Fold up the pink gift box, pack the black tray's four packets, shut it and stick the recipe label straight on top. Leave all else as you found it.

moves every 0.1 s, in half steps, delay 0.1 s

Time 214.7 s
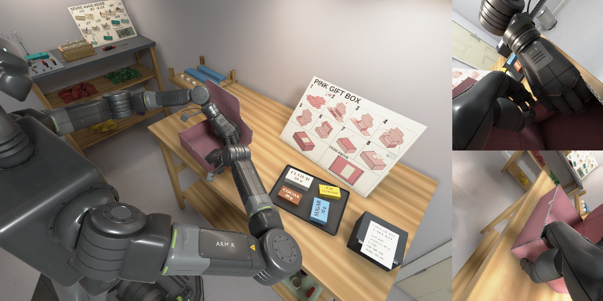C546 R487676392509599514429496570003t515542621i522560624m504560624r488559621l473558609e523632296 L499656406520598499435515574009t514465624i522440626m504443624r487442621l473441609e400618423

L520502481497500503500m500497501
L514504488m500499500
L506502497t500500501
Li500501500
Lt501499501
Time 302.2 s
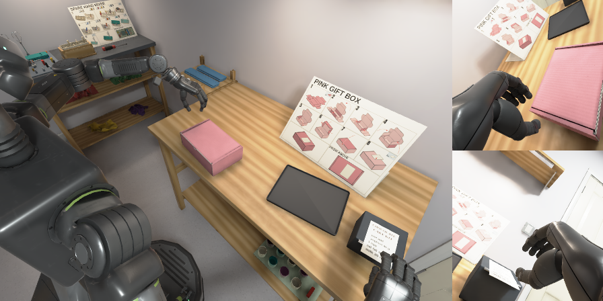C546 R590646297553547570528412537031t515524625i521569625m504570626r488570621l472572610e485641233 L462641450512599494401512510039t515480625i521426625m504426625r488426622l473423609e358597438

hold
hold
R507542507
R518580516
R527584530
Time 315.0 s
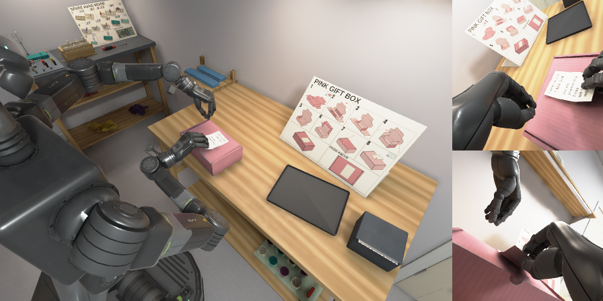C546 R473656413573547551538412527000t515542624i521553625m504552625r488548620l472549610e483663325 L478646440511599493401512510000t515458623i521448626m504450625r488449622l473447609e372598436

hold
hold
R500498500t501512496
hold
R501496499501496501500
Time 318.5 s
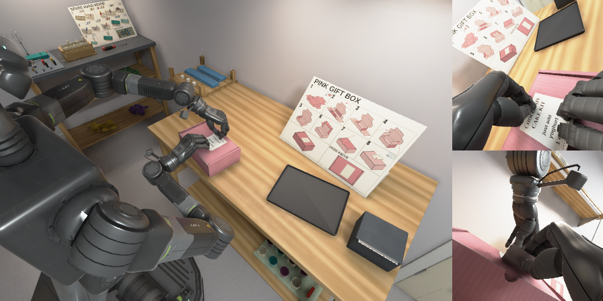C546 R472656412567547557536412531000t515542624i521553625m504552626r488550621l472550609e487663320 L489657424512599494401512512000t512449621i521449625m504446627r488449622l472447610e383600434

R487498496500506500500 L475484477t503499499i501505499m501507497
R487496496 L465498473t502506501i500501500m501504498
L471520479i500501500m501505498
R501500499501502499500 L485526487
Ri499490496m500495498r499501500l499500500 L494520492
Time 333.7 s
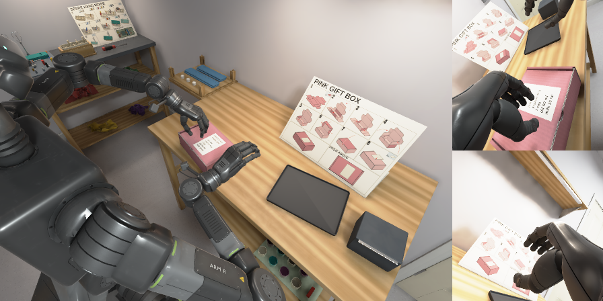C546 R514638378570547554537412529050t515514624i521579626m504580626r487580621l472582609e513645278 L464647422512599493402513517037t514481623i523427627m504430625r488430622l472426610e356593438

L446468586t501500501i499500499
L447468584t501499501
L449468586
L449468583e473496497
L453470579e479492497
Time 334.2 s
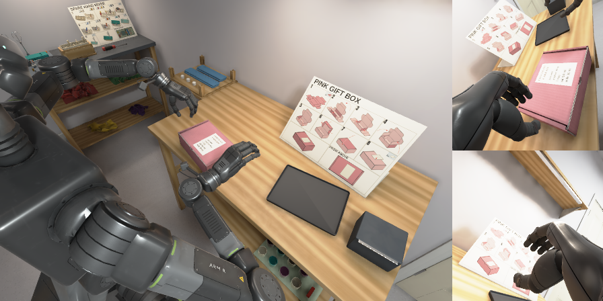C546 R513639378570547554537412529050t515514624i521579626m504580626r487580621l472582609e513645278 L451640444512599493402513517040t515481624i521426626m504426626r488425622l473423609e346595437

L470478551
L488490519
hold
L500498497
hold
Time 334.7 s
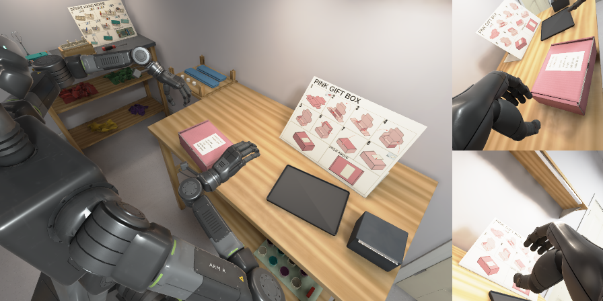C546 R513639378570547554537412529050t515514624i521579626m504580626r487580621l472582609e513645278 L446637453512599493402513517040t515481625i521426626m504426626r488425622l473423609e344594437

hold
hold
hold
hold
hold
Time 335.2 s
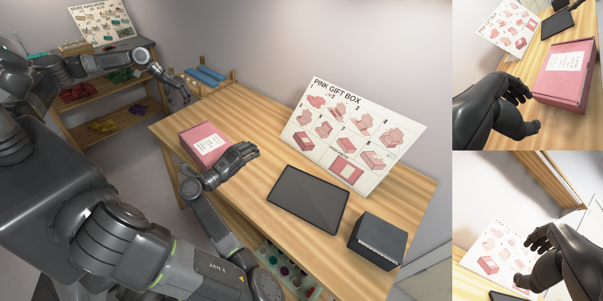C546 R513639378570547554537412529050t515514624i521579626m504580626r487580621l472582609e513645278 L446637453512599493402513517040t515481625i521426626m504426626r488425622l473423609e344594437

hold
hold
hold
hold
hold
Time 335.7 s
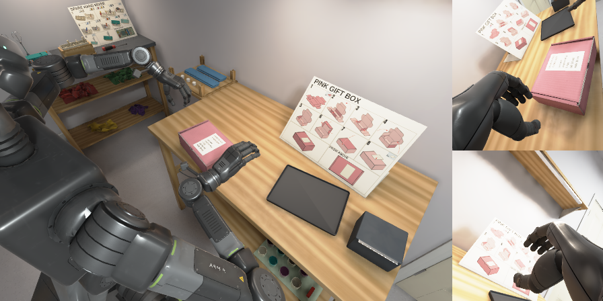C546 R513639378570547554537412529050t515514624i521579626m504580626r487580621l472582609e513645278 L446637453512599493402513517040t515481625i521426626m504426626r488425622l473423609e344594437

done
